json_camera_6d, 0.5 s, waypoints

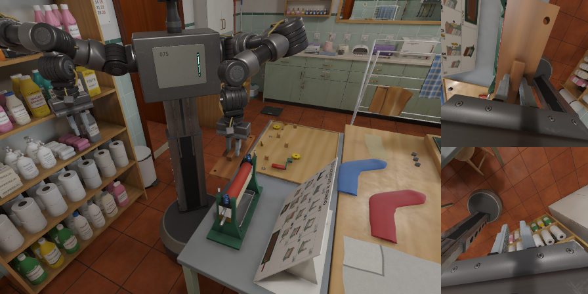R -477 -59 808, 2 83 55, -70 41 -59, 24. L 47 16 865, 2 83 56, -92 -20 34, 21. Base. Camera 1614, -3 -83 -55
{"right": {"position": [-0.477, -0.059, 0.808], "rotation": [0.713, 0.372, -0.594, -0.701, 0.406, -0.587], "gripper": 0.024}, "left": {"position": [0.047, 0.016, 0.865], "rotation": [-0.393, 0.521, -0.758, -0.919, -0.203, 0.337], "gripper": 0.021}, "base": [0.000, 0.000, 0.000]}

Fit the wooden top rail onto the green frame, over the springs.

{"right": {"position": [-0.478, -0.060, 0.808], "rotation": [0.707, 0.377, -0.599, -0.707, 0.403, -0.581], "gripper": 0.024}, "left": {"position": [0.061, 0.054, 0.828], "rotation": [-0.393, 0.517, -0.761, -0.919, -0.198, 0.340], "gripper": 0.000}, "base": [0.000, 0.000, 0.000]}
